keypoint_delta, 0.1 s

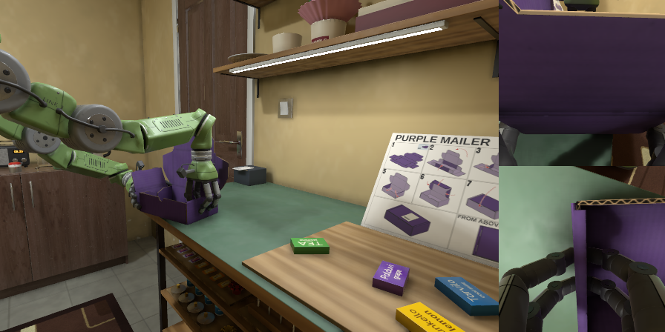R -139 265 824, 0 100 0, -83 0 55, 3, tips 19 -10 143, 18 9 143, -18 9 143, -18 -10 143. L -307 261 936, 80 21 -56, -58 0 -82, 126, tips 18 90 134, 18 -86 139, -18 -72 145, -18 76 143. Base. Camera 1136, 0 16 99, 100 -1 0

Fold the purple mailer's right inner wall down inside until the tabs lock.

R500502501495501502502500497t500499500i500499500m500499500r500502500 L501501500500499500499500500t500500500i500503502m500535506r500459508 B500500500
